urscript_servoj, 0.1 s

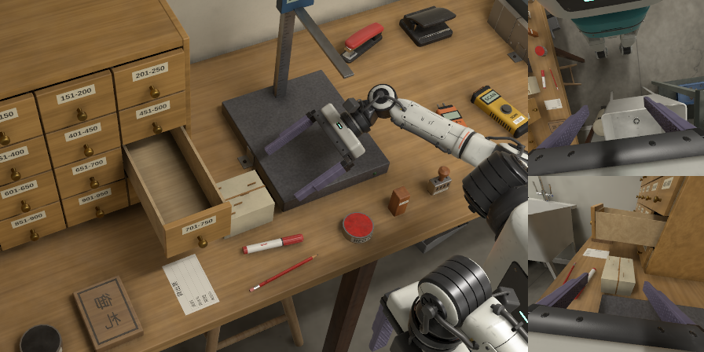R joints -45 21 70 86 -71 67 -81, 196 -642 109, 88 1 -47, 1 -100 -1, 128. L joints 128 8 -89 81 127 -101 77, 372 -20 473, 0 0 -100, 0 100 0, 128. Torso joints 385. Camera 785 246 1477, -31 -52 -79, -89 45 6
servoj([-0.7866, 0.3616, 1.2154, 1.4928, -1.2314, 1.1630, -1.4072]) # right
rq_move(0) # right
servoj([2.2379, 0.1316, -1.5480, 1.4096, 2.2158, -1.7676, 1.3522]) # left
rq_move(0) # left
set_torso([0.385])

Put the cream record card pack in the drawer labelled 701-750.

servoj([-0.7965, 0.3750, 1.2043, 1.5051, -1.2577, 1.1375, -1.3760]) # right
